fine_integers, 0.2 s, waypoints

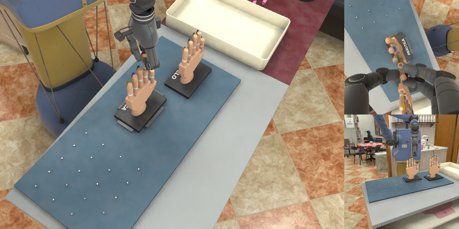R 655 -3 256, 1 1 -100, -98 19 -1, 3, tips 0 -15 158, 15 11 159, -15 12 160. Camera 1225 -416 1101, -37 36 -85, 63 78 6
65486,-293,25561,-19899,24174,26,330,0,-1453,15773,1517,1066,15912,-1517,1190,15964

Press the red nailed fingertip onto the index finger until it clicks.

65527,-291,25297,-19891,24220,125,0,0,-751,15402,1517,472,15626,-1517,413,15506
